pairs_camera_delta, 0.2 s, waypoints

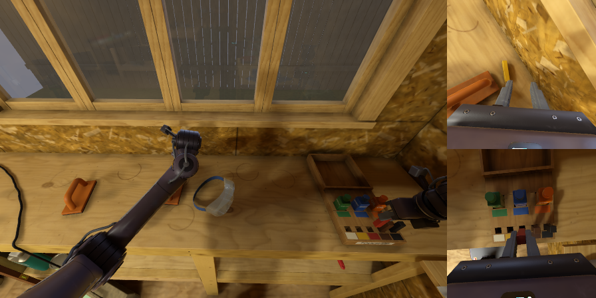R 500 206 534, 1 53 85, 100 1 -2, 16. L -157 10 723, -24 15 96, 63 -73 28, 34. Base. Head 0 43. Camera 1645, 0 -73 -68

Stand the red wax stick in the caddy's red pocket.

R: position x=+0 y=+7 z=+7 rotation rx=+0.1 ry=+0.0 rz=+0.0 grip=-3 | L: position x=-18 y=+1 z=+10 rotation rx=-5.3 ry=-3.7 rz=-5.7 | base forward=+1 left=+0 turn_left=+0.0 | head pan=+0.3 tilt=+0.0
